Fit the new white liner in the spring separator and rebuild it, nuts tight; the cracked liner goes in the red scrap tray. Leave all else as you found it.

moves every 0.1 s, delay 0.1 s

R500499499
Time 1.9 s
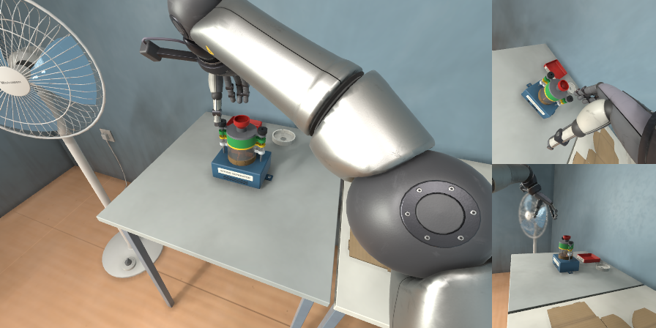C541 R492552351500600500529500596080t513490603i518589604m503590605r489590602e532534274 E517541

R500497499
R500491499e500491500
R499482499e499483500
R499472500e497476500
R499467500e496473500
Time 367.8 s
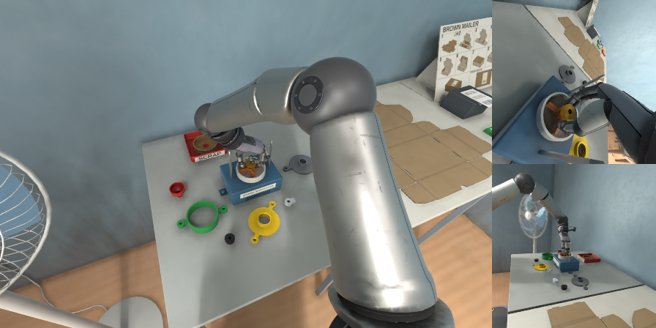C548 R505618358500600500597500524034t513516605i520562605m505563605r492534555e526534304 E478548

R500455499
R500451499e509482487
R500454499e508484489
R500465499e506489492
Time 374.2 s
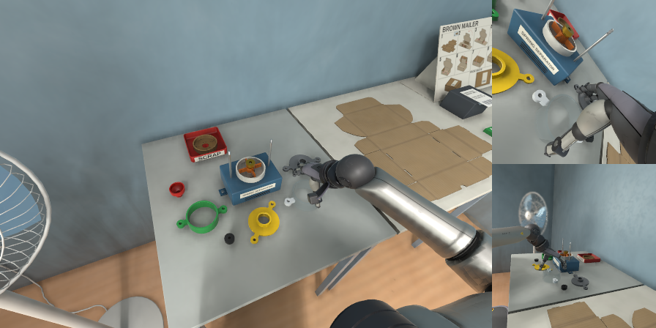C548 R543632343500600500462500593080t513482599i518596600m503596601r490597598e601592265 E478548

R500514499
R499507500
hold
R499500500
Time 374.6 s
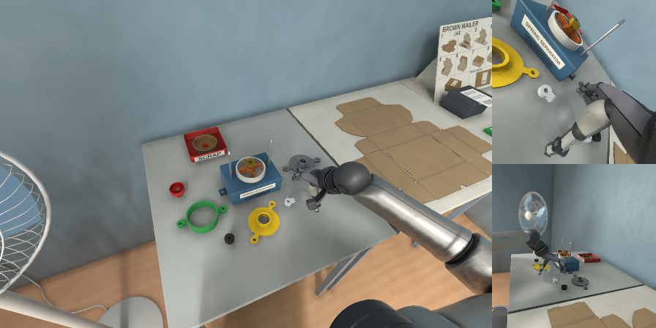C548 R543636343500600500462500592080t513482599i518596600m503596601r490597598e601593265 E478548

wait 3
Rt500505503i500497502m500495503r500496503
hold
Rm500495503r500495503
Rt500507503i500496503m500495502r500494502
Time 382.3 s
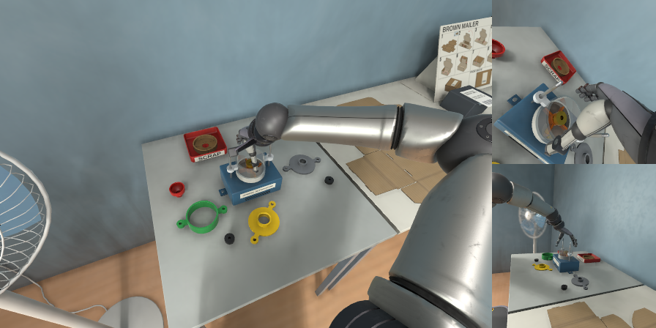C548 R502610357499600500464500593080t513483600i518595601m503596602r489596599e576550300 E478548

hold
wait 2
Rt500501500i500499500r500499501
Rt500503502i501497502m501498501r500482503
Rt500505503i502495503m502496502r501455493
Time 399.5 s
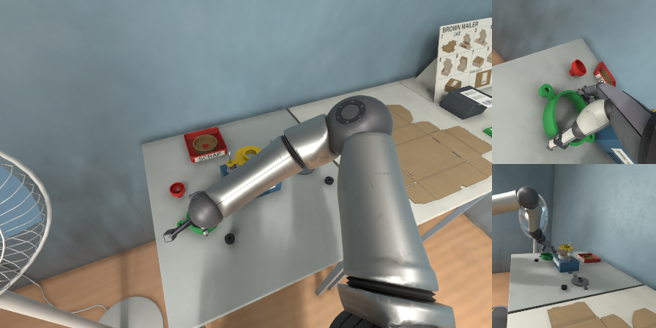C548 R470639327499600500462500593080t513489603i518585605m504585605r490582602e541552314 E478548

R500494499
R500482500501501499500m500493501
R499464500
R499445499i500487502r500496500
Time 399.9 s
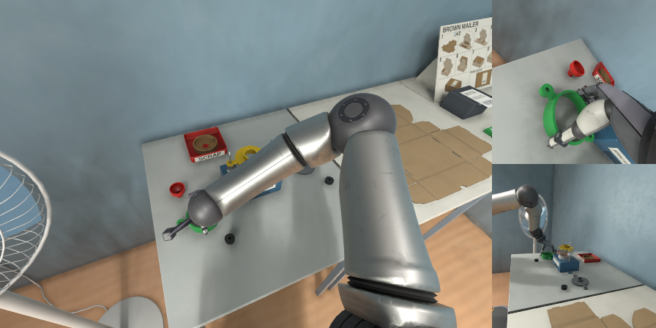C548 R470637327500600500463500593080t513490603i518584605m503585605r489582602e542551313 E478548

R499432498e520465481
R499424498e522465478
R505424503e528472478
R514428512
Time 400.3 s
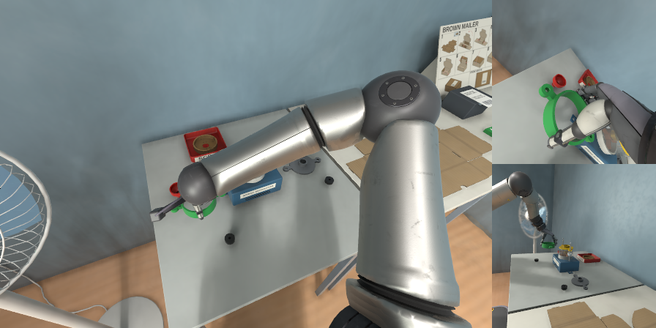C548 R470615327500600501463500593080t513490603i518584605m503585606r489582602e547541308 E478548

R527439524
R539455536
R548468545t499521503i499488502r501495501e548514487
R553477550
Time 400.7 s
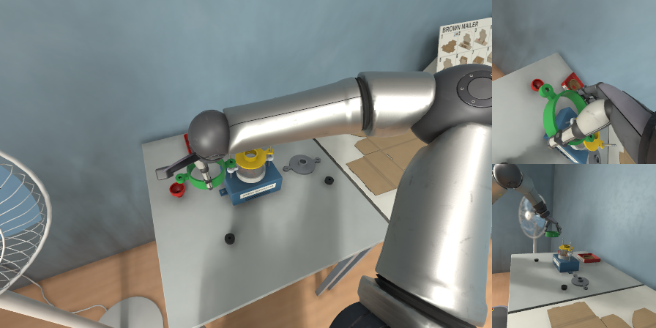C548 R479597335500600500463500593080t513490603i518584605m503585606r489582602e559536301 E478548

R555484551
R554491550500499499500
R546502542t498521503r501496500
R532515529
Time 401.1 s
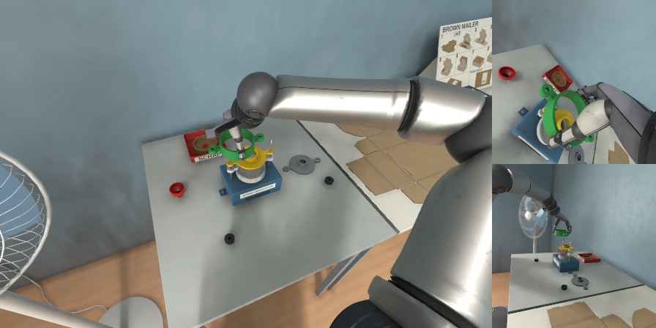C548 R496592351500600500463500593080t513490603i518584605m503584606r490582602e572542298 E478548

R518520516
hold
hold
R500501500
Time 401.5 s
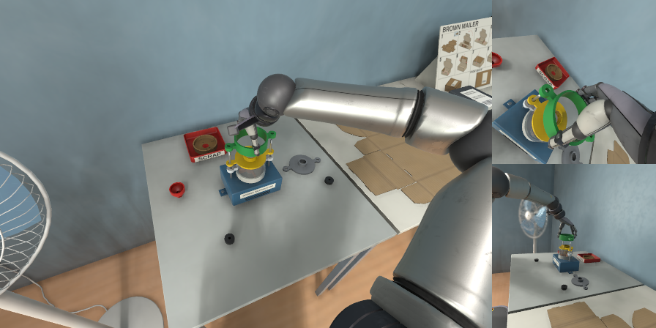C548 R503597357501600500462501593080t512491603i518584605m503584606r490582602e576546297 E478548

hold
hold
Rt500521503
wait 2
R499503499501501500500
R498507500500502500500
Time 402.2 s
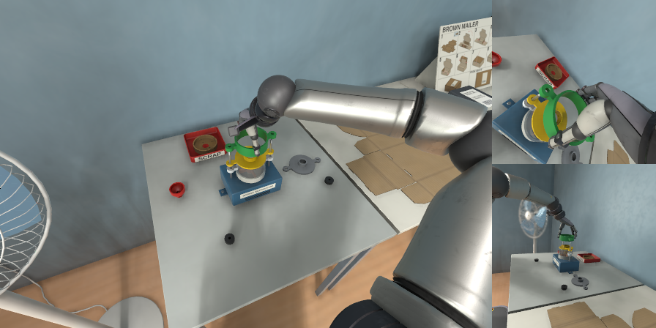C548 R503597357501600500462500593080t512491603i518584605m503584606r490582602e576546297 E478548

R498511500e500506503
R499513500500501500500
R499518499
R500521499t501520504r500495501
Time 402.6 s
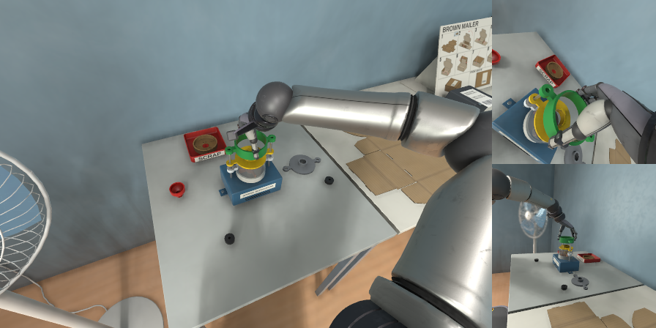C548 R503601358501600500464500593080t512491603i518584605m503584606r490582602e576547298 E478548

R499521499
R500517500
R499511499
Rr500497500
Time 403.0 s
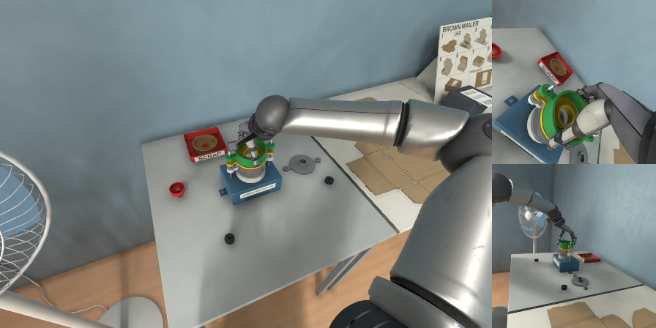C548 R503607358501600500464500593080t513489603i518584605m503584606r489582603e576549299 E478548

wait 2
Rt500516503i499491501m500495500
Rt500505501i500497500m500498500r500499500
Rt500499500i500501500m500501500r500501500
Rt500497498i500502500m500502500r500502500
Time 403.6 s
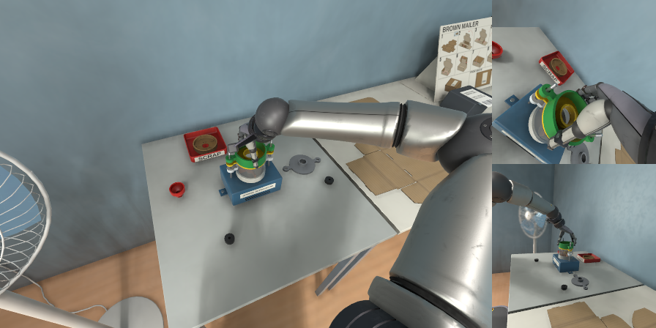C548 R503608358501600500464500593080t512489603i518584605m503585605r489582602e576550299 E478548

Rt500497498i500503500m500504500r500504500
Rt500496498i500503500m500504500r500505500
Rt500495498i500509496m500508497r500511497
Rt501498499i500509495m500507497r500510497
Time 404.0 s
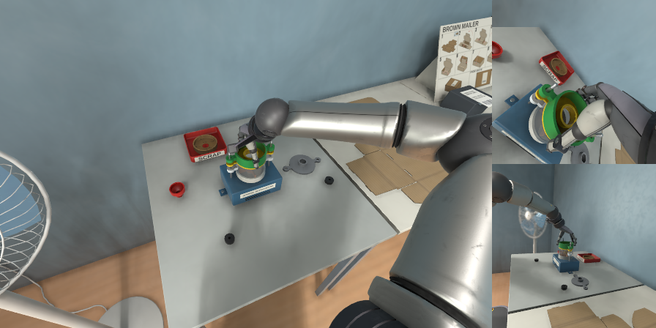C548 R503608358501600500464500593080t512486601i518589604m503588606r489586602e576550299 E478548

Ri500509494m500505497
Ri500505497
Ri500500499
hold
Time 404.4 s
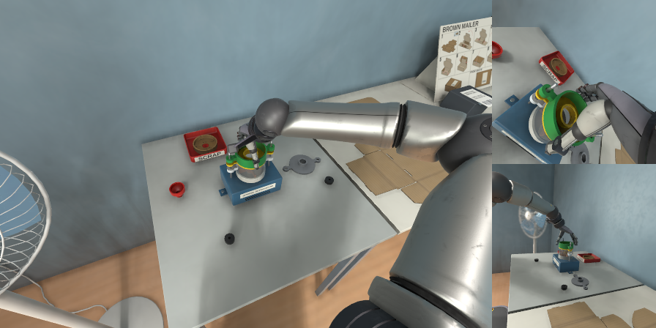C548 R503608358501600500464500593080t513484600i518597600m503595602r489596599e576550299 E478548

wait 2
R500498500
R500491499
R500484499
R499479499
R499479499
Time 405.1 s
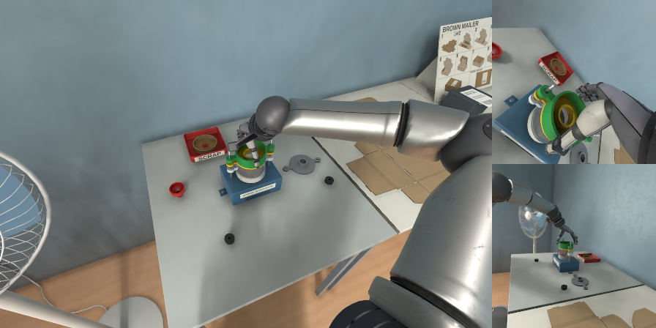C548 R503606358500600500464500593080t513484600i518596600m503595602r489596599e576549299 E478548

R499484499
hold
hold
hold
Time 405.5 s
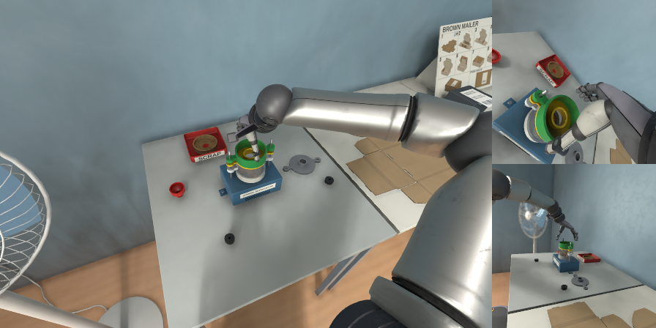C548 R503601357500600500464500593080t513484600i518596600m503595602r489596599e576548298 E478548

R499499500
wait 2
Rt500501501i501498502r500493501
Rt500503502i501496503m501498502r500467500
Rt500505503i502494503m502495503r502443480
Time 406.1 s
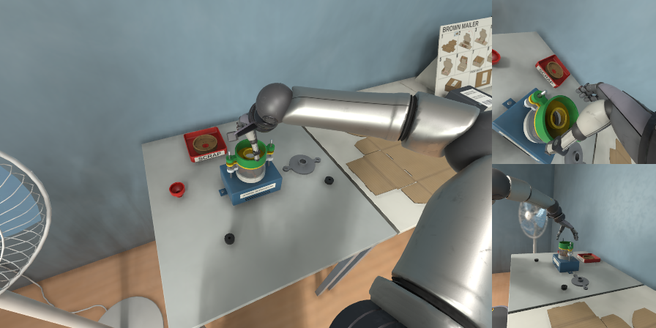C548 R503601358500600500464500593080t513484600i518596601m503595602r489595600e576547298 E478548

Rm502495503r503448459
Ri501497501r504472461
Rt500502501r501493477
hold
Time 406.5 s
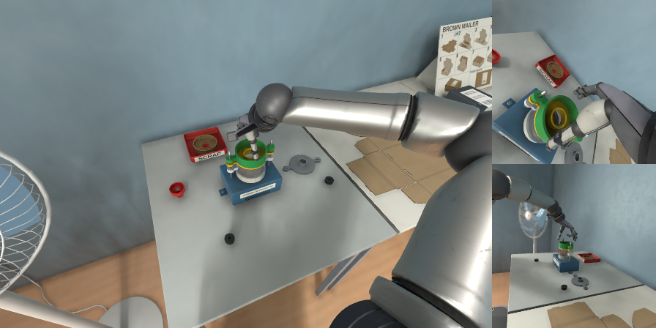C548 R503601358501600500464500593080t513488603i520590604m505591605r492534566e576547298 E478548

Rr500500495
R504495501t500508501i500488501m500491500
R511487504t500513501i500484501m500488500
R525490511t500512501i500486501m500488500
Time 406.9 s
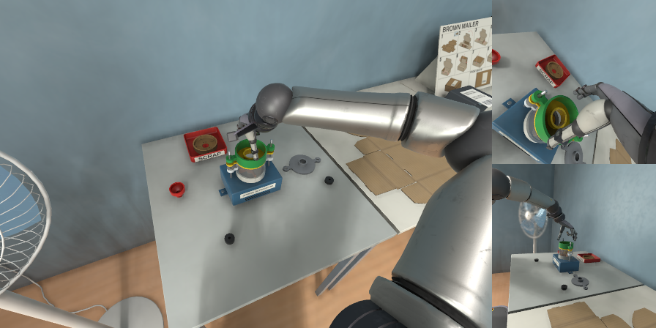C548 R503601358501600500464500593080t513491604i520586605m505588605r492534556e576547298 E478548

R541506518500501501500t500510500i500488500m500488500
R554524524i500495500m500488500
R561536527i500495500m500494500e527533487
R564542528500501500500t500503499i500497500m500495500e523532488
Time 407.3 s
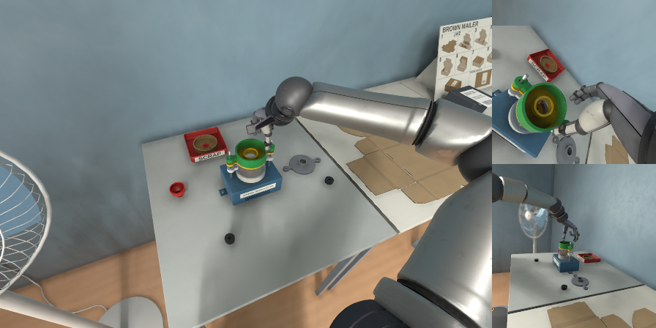C548 R514601363500600500465500594052t513506606i520569605m505572605r492534556e582552295 E478548

R564544528t500499500e518529490
R562546527t500508500i500494500m500494499r500500498e512525494
R558548525500501499500t500504500i500499500m500499500r500500499
R548548520i500501500r500500501
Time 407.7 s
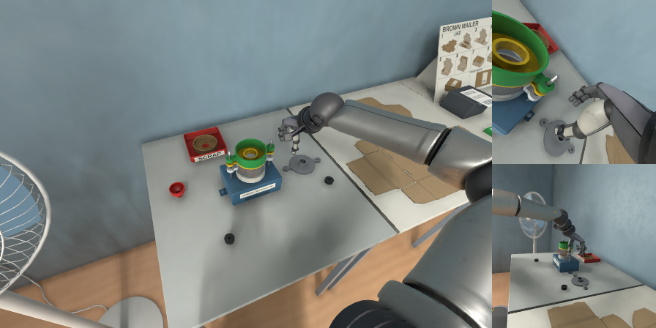C548 R534615372499600500465500594046t513507605i520566605m505567605r492534555e588561292 E478548

R533545514t500502500r500500501
R518534508
R508521503
hold
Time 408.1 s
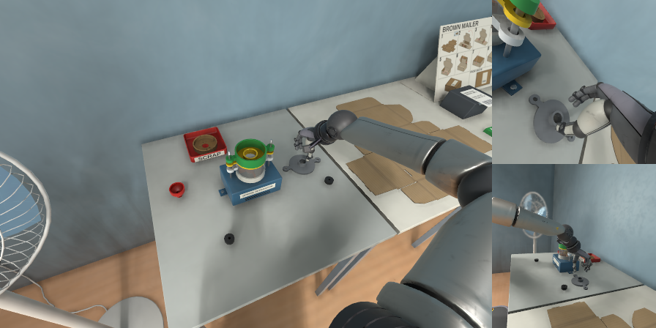C548 R547630378500600499466501594042t513512605i520566605m505567605r492534556e588565292 E478548

R500502499
hold
hold
hold
hold
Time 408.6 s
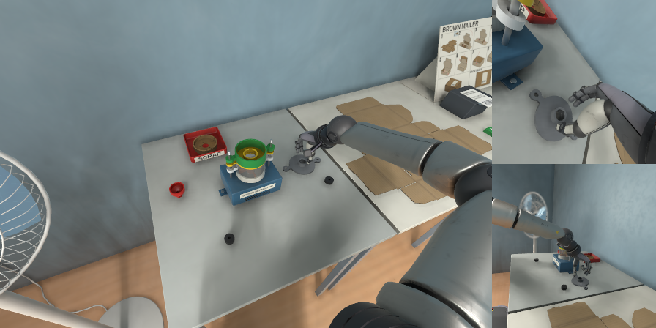C548 R548632378500600500466500594042t513512605i520566605m505567605r492534556e588565293 E478548

hold
R499506499500501500500
R500512499
R500518499
R500518499
R499513499
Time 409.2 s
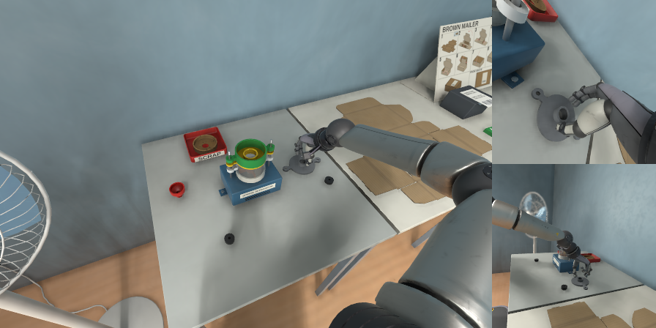C548 R548636378500600500467500594042t513512605i520566605m505567605r492534556e588566294 E478548

hold
hold
hold
hold
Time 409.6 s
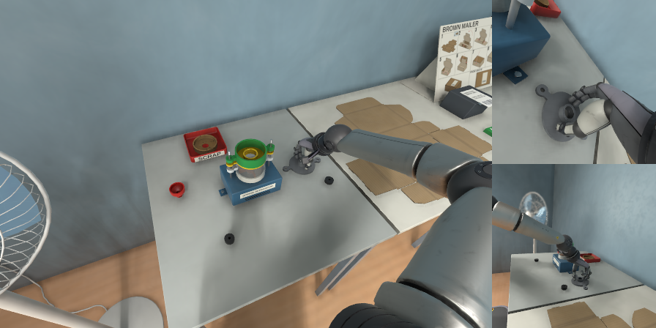C548 R548639378500600500467500594042t513512605i520566605m505567605r492534556e587566294 E478548

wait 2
Rt500505500i500495500m500495500
hold
Rt500505500i500495500m500495500
Rt500505500i500495500m500495500
Rt500505500i500495500m500495500
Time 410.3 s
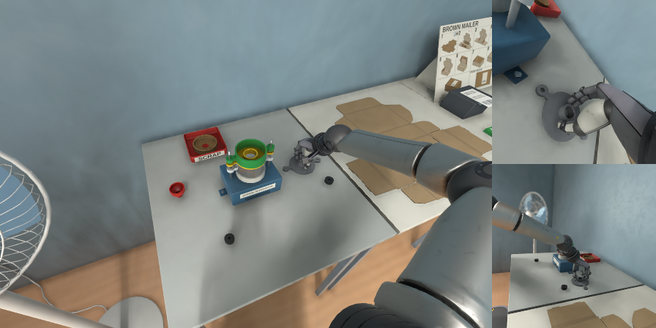C548 R548639378500600500467500594033t513516605i520562605m505562605r492534556e587566294 E478548

Rt500505500i500495500m500495500
Rt500505500i500495500m500494500
Rt500504499i500498499m500498499
Rt500512497i499495499m500495498r500500498
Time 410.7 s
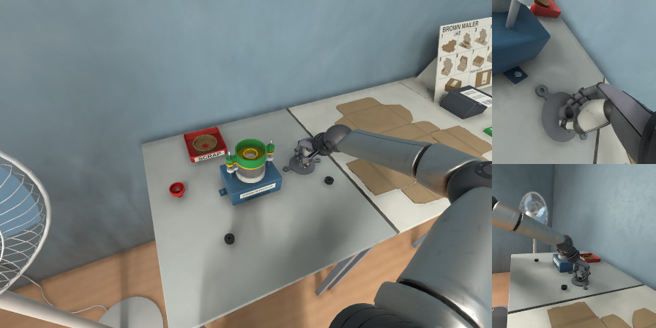C548 R548639378500600500467500594025t513520605i520557606m505558606r492534556e587566294 E478548

Rt501521493i499492497m500492496
R500492500t502522493i499490497m500490496r500500497
R500480500t502522493i499489497m500488496
R499461500r500500498
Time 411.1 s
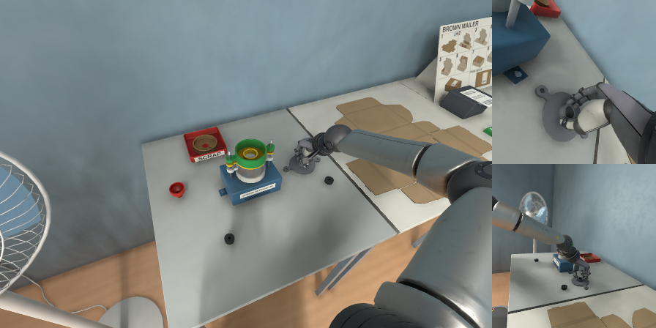C548 R548639378500600500467500594022t513522604i520556605m505558605r492534553e587566294 E478548

R499443499r500500498
R499429498r500500498
R499422498e507493490
R491422494r500500498e504490492
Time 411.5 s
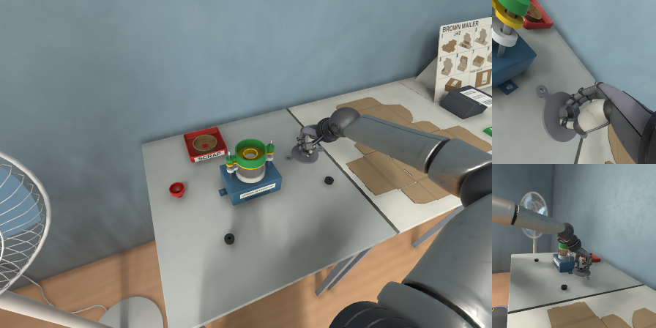C548 R548624378500600500467500594022t513522605i520556605m506557606r492534551e589564291 E478548

R478428488
R460440481500499500500
R445456474r500501498
R434469470500498500500
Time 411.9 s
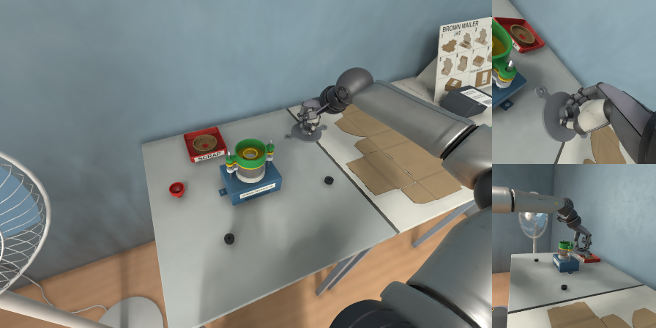C548 R542600375500600500467500594022t513522605i520556605m506557606r492534549e589560290 E478548

R429477468500498500500
R428483467500497500500
R429489467t503522493m499488495r500501499e475475514
R440500471500498500500
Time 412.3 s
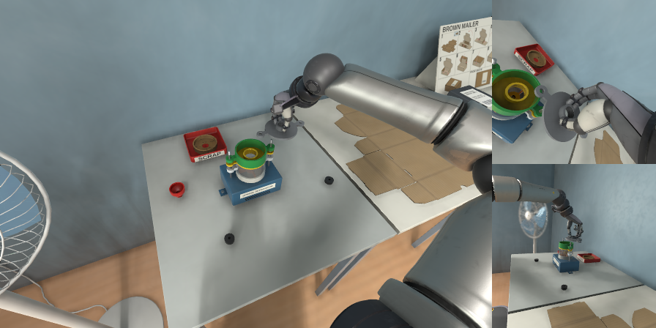C548 R521592366500600500465500593022t513522605i520556605m506557606r492535547e584551292 E478548

R457514479
R475519488
R488515494
hold
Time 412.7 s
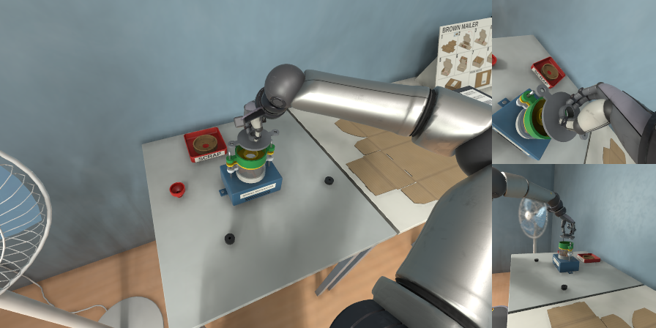C548 R505594358500600500463500593022t514522605i520556605m505557605r492536547e578547296 E478548

hold
hold
hold
R500499500
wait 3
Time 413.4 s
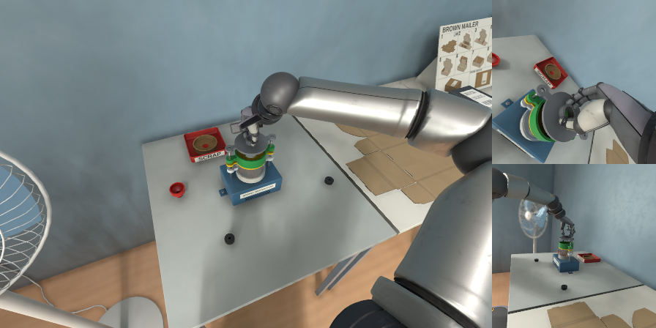C548 R504596358500600500463500593022t514522605i520556605m505557605r492536547e577547297 E478548

R499503499
R499506499
R499510499
R499510499
R499511499
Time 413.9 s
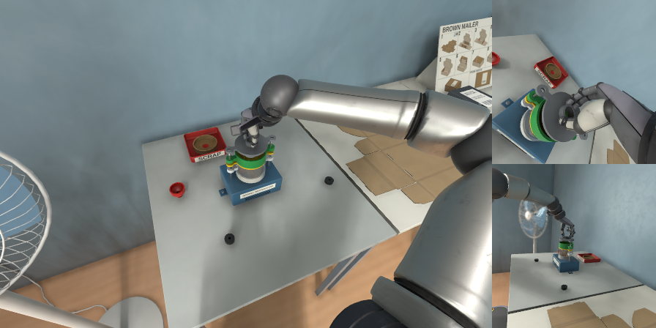C548 R504598358500600500463500593022t514522605i520556605m505557605r492536547e577547297 E478548

R499510499501499500500
R499507500
hold
R500501500500500500500
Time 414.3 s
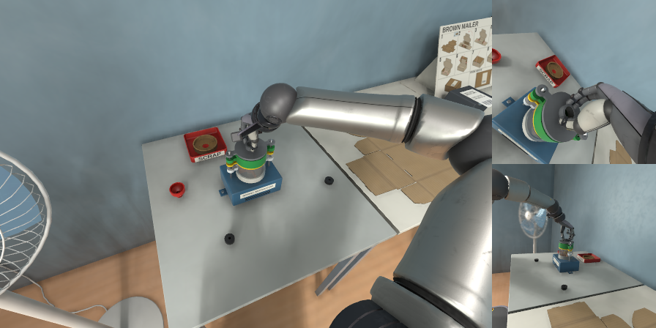C548 R504601358500600500462499593022t514522605i520556605m505557605r492536547e577548297 E478548

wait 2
Rt500511497i499495499m500494498
Rt500499500i500499500m500499500
Rt500499500i500501500m500501500
Rt500498500i500503500m500503500
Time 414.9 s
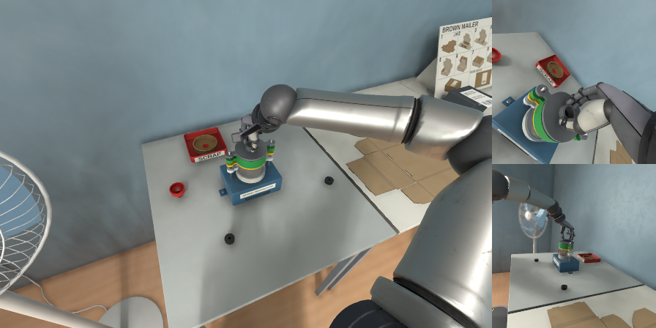C548 R504602358500600500462500593023t514520605i520556605m505557605r492536547e577548298 E478548

Rt500497500i500504500m500504500
Rt500493500i500508500m500508500r500499502
R499499499t499493500i500508500m500507500r500499504
Rr500500505
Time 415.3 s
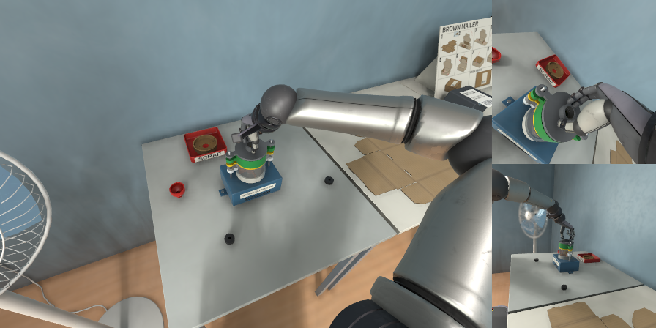C548 R504602358500600500462500593032t514517605i521561605m505562606r492536547e577548297 E478548

Rr500499505
Ri499501500r500499504
Rr500499504
hold
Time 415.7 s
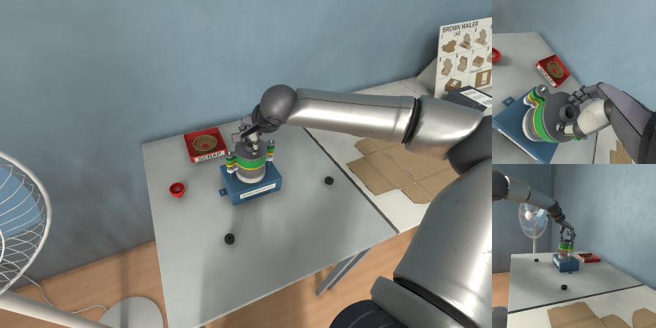C548 R504602358500600500462500593042t513512605i520567605m505567605r492534553e577548297 E478548

R499494499
R499484499
R506475499
R519471499
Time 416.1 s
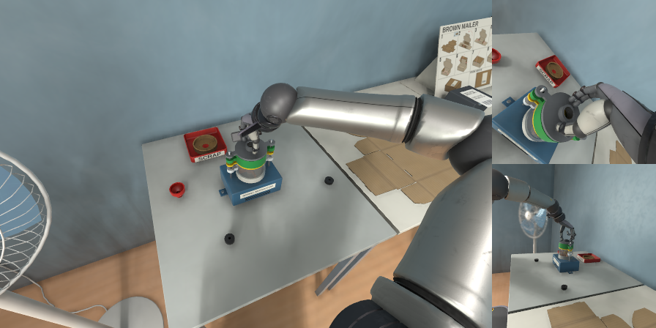C548 R504600358500600500462499593042t513511605i520567605m505567605r492534556e577548297 E478548

R536480500
R553497500e535531478
R564513501
R569523501
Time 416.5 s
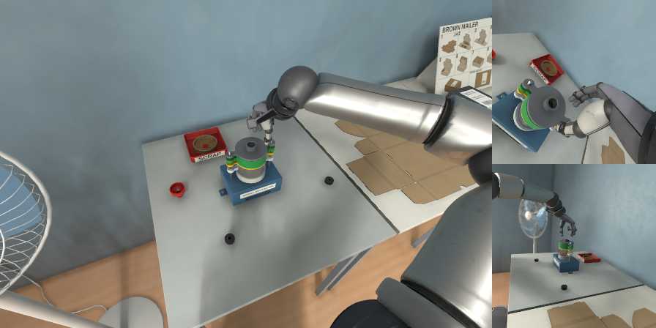C548 R513593358500600501462499593042t513511605i520567605m505567605r492534556e584551293 E478548

R570526501
R570528500
R570528500
R570528501
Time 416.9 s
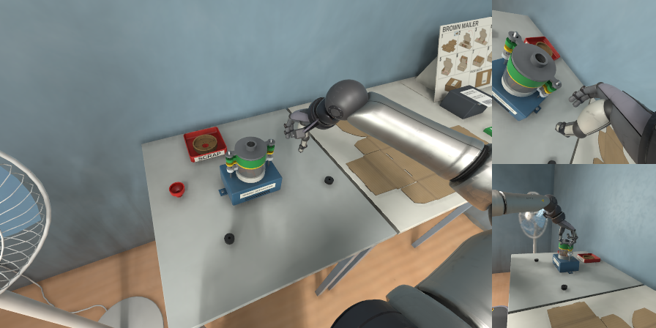C548 R536601359499600501462499593042t513511605i520567605m505567605r492534556e596568283 E478548

R566532501
R559538501
R546547500
R530554500
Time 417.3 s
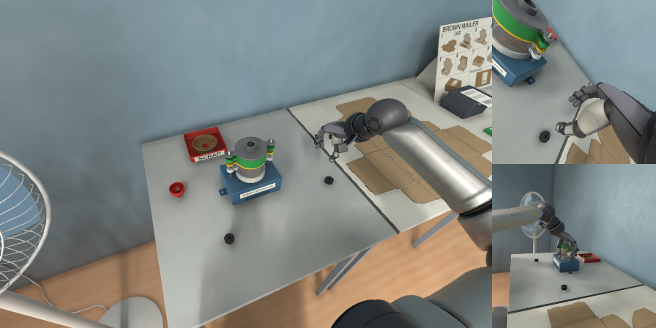C548 R557611359499600500462499593042t513511605i520567605m505567605r492534556e600584273 E478548

R516554500
R507548500
R502535500
R500521499
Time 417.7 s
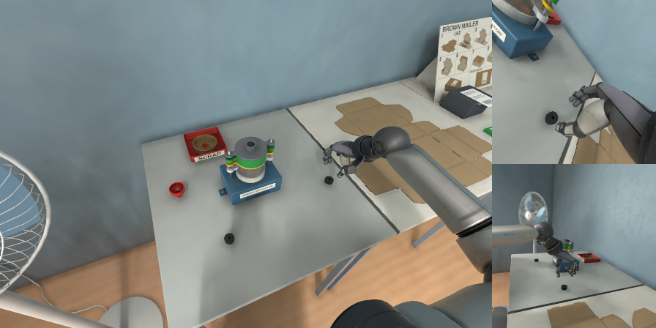C548 R566630359500600500462500593042t513511605i520567605m505567605r492534556e601590268 E478548

hold
hold
hold
hold
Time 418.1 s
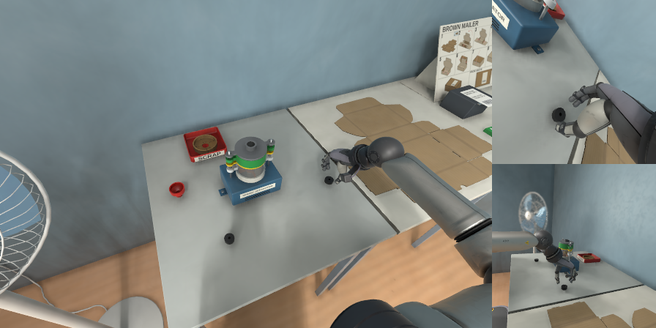C548 R566633359500600500462500593042t513511605i520567605m505567605r492534556e601590268 E478548

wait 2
R499506500t500502500i500499500m500499500
R499513500t500509499i500496500m500495499r500500499
R499519499t500503500i500499500m500498500r499500500
R500519499t500510499i500495500m500495499r500500499
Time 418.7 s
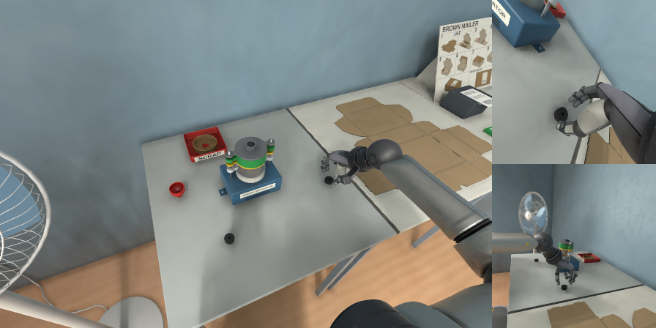C548 R566636359500600500462500593036t513516604i520565605m505564605r492534555e601590268 E478548

R499513499t500499500i500499500m501500500r500500501
Rt500508498i500495499m500496499r500500499
R499502500t500497500i501500500m500501500r500500501
hold
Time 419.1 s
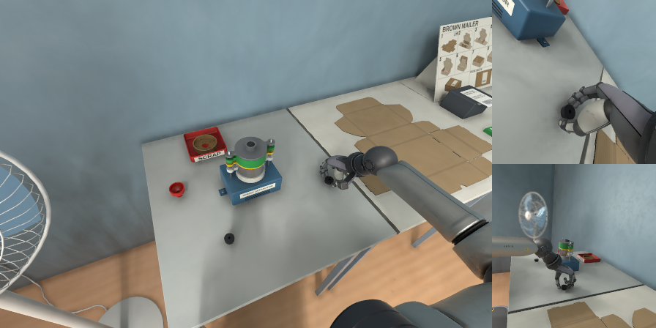C548 R566640359500600500462500593028t513521604i520561605m505561605r491534555e601590268 E478548

Ri500502500
hold
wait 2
Rt500505500i500496500m500496500
hold
